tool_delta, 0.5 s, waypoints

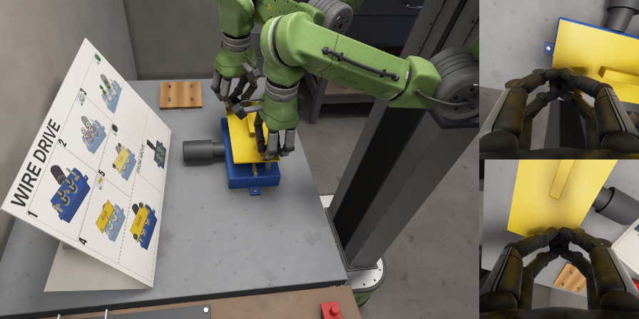R 16 527 674, 1 100 0, -84 0 -53, 0, tips 19 -9 145, 18 7 145, -18 8 145, -18 -7 145. L 98 527 513, 1 100 -1, -30 1 95, 0, tips 19 7 145, 18 -8 145, -18 -7 145, -18 8 145. Base. Camera 635, 4 74 67, 100 -6 0

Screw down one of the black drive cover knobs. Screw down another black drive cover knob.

R499500500499500572499t499502499i500500500m500497498r500501500 L500500500499501572500t500501500i500500500m500499500r500500500 B500500500
